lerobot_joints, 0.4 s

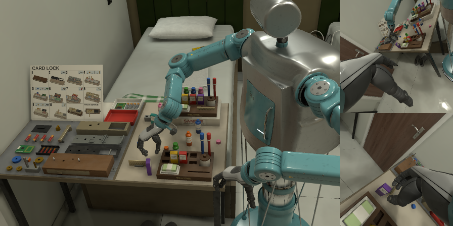R joints 70 34 -87 100 31 -81 89, 528 -157 910, -1 0 -100, 96 -29 -1, 29, tips 15 25 124, 24 69 125, 6 68 125. L joints 65 87 -63 122 106 -56 -33, 376 305 1045, 0 0 -100, -47 88 0, 96, tips 15 12 123, 21 -106 124, 4 -106 125. Torso joints 361. Base. Camera 728 971 1854, -21 -80 -55, -95 31 -9
{"right_j1.pos": 70.0, "right_j2.pos": 33.9, "right_j3.pos": -86.7, "right_j4.pos": 100.2, "right_j5.pos": 31.0, "right_j6.pos": -80.8, "right_j7.pos": 88.9, "right_grip.pos": 30, "right_thumb_x.pos": 15.3, "right_thumb_y.pos": 24.9, "right_thumb_z.pos": 124.4, "right_index_x.pos": 24.0, "right_index_y.pos": 68.7, "right_index_z.pos": 125.2, "right_middle_x.pos": 6.0, "right_middle_y.pos": 68.3, "right_middle_z.pos": 125.1, "left_j1.pos": 65.1, "left_j2.pos": 86.7, "left_j3.pos": -63.4, "left_j4.pos": 121.9, "left_j5.pos": 106.3, "left_j6.pos": -55.6, "left_j7.pos": -33.5, "left_grip.pos": 100, "left_thumb_x.pos": 15.2, "left_thumb_y.pos": 12.0, "left_thumb_z.pos": 123.1, "left_index_x.pos": 21.2, "left_index_y.pos": -105.7, "left_index_z.pos": 124.2, "left_middle_x.pos": 4.1, "left_middle_y.pos": -106.2, "left_middle_z.pos": 125.3, "t1.pos": 361.0, "forward.pos": 0.0, "left.pos": 0.0, "turn_left.pos": 0.0}

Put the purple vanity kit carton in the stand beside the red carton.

{"right_j1.pos": 69.3, "right_j2.pos": 29.9, "right_j3.pos": -86.5, "right_j4.pos": 92.8, "right_j5.pos": 29.9, "right_j6.pos": -78.8, "right_j7.pos": 89.1, "right_grip.pos": 30, "right_thumb_x.pos": 15.0, "right_thumb_y.pos": 25.3, "right_thumb_z.pos": 124.5, "right_index_x.pos": 24.0, "right_index_y.pos": 68.6, "right_index_z.pos": 125.3, "right_middle_x.pos": 6.0, "right_middle_y.pos": 68.0, "right_middle_z.pos": 125.3, "left_j1.pos": 65.1, "left_j2.pos": 86.8, "left_j3.pos": -63.4, "left_j4.pos": 121.9, "left_j5.pos": 106.5, "left_j6.pos": -55.6, "left_j7.pos": -33.6, "left_grip.pos": 100, "left_thumb_x.pos": 15.2, "left_thumb_y.pos": 12.0, "left_thumb_z.pos": 123.1, "left_index_x.pos": 21.2, "left_index_y.pos": -105.7, "left_index_z.pos": 124.2, "left_middle_x.pos": 4.1, "left_middle_y.pos": -106.2, "left_middle_z.pos": 125.3, "t1.pos": 360.6, "forward.pos": 0.0, "left.pos": 0.0, "turn_left.pos": 0.0}
